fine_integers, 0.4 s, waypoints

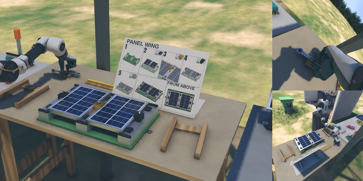R 663 -395 20, 0 0 -100, 100 -9 0, 15, tips 17 26 106, 17 68 108, 7 44 74, -10 40 66, -21 39 60. Base. Camera -926 -1090 811, 87 17 -47, 20 -98 2
66314,-39487,1994,-23147,-21199,17,1482,1700,2613,10640,1722,6797,10770,659,4392,7398,-978,3990,6608,-2125,3934,5969,0,0,0

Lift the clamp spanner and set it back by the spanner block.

66257,-39533,1284,-23157,-21200,19,1006,1700,3113,10640,1725,6289,10755,659,4393,7408,-981,3993,6567,-2105,3935,5981,-22,6,3
